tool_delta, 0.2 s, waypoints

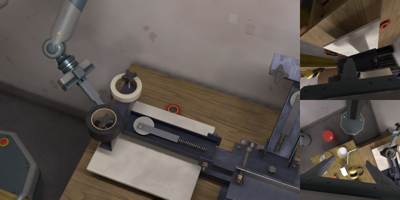R -421 898 498, 0 100 0, 79 0 61, 128. L -121 1307 877, 64 52 -57, 68 -4 73, 0. Camera 1556, 3 82 57, 100 -4 0

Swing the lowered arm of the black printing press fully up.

R500500500500500500500 L485504539497479493500
